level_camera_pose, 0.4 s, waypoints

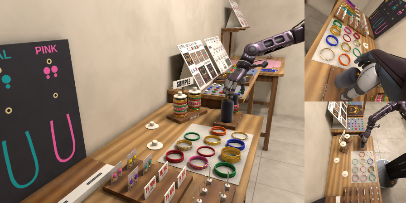R 370 307 960, 0 100 1, -82 1 -58, 74, tips 13 -4 105, 18 82 105, 3 83 105, -10 82 103, -24 83 88. Base. Camera 454, -1 32 95, 100 4 0
R592577490500600501418501442074t500500500i500500500m500500500r500500500l500500500 B500500500

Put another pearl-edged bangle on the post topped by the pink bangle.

R587602459500600500418500442074i500501500
